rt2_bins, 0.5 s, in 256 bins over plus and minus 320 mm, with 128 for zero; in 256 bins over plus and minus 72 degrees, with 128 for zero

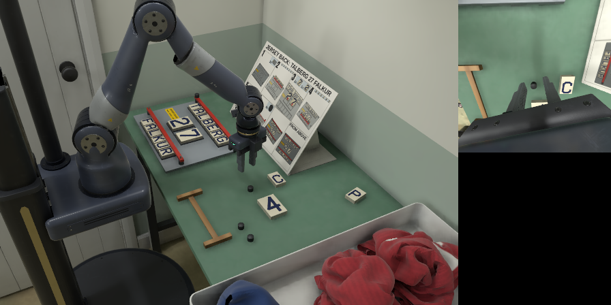R 453 -140 76, 0 1 -100, 97 26 0, 36. Base. Camera -65 -1043 925, 36 71 -61, 89 -45 0

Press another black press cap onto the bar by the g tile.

0 126 116 122 128 128 127 172 128 128 128
